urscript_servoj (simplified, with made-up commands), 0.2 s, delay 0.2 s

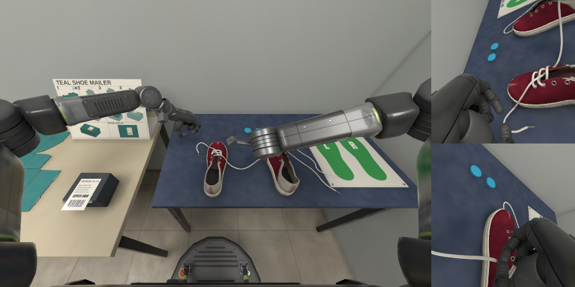R joints 109 35 -122 124 58 -89 112, 424 -195 133, -9 -22 -97, 92 -39 0, 0, tips 18 39 107, 19 52 109, 7 44 68, -10 41 61, -22 40 55. L joints 100 39 -107 86 116 -44 -25, 533 112 158, -8 -4 -100, -46 89 0, 6, tips 17 -32 107, 18 -62 108, 6 -43 74, -10 -40 66, -21 -39 60. Torso joints 275. Base. Head 0 46. Camera 101 1 602, 65 0 -76, 0 -100 0
right: servoj([1.9095, 0.6024, -2.1347, 2.1590, 1.0136, -1.5609, 1.9465])
right: rq_move(255)
right: set_thumb([0.018, 0.039, 0.107])
right: set_index([0.019, 0.052, 0.109])
right: set_middle([0.007, 0.044, 0.068])
right: set_ring([-0.010, 0.041, 0.061])
right: set_little([-0.022, 0.040, 0.055])
left: servoj([1.7376, 0.6859, -1.8682, 1.5089, 2.0196, -0.7727, -0.4380])
left: rq_move(240)
left: set_thumb([0.017, -0.032, 0.107])
left: set_index([0.018, -0.062, 0.108])
left: set_middle([0.006, -0.043, 0.074])
left: set_ring([-0.010, -0.040, 0.066])
left: set_little([-0.021, -0.039, 0.060])
set_torso([0.275])
set_base([0.000, 0.000, 0.0000])
set_head([-0.0006, 0.7999])

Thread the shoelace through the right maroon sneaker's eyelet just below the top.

right: servoj([1.7509, 0.6210, -2.2069, 2.1591, 0.8999, -1.5995, 2.2196])
right: set_thumb([0.018, 0.043, 0.106])
right: set_index([0.019, 0.048, 0.106])
right: set_middle([0.007, 0.044, 0.067])
right: set_ring([-0.010, 0.041, 0.060])
right: set_little([-0.021, 0.041, 0.055])
left: servoj([1.7368, 0.6863, -1.8673, 1.5083, 2.0203, -0.7734, -0.4392])
left: set_ring([-0.010, -0.040, 0.065])
set_base([0.000, 0.000, 0.0002])
